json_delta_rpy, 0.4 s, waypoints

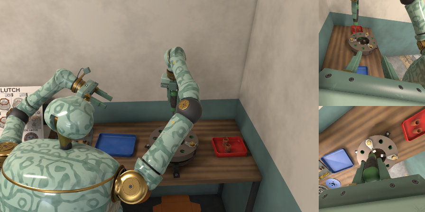R 610 -262 272, 2 -1 -100, 4 -100 1, 29. L 494 9 286, 0 -91 -42, -100 0 0, 52. Base. Camera -515 -482 991, 81 21 -55, 26 -97 2

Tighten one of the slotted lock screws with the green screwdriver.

{"right": {"position": {"x": 0.0, "y": 3.6, "z": -2.7}, "rotation": {"roll": 0.5, "pitch": 0.0, "yaw": 0.0}, "grip": 0.00}, "left": {"position": {"x": 0.5, "y": 0.1, "z": -0.4}, "rotation": {"roll": -0.1, "pitch": 0.0, "yaw": 0.0}}, "base": {"forward": 0.0, "left": -0.1, "turn_left": 0.0}}
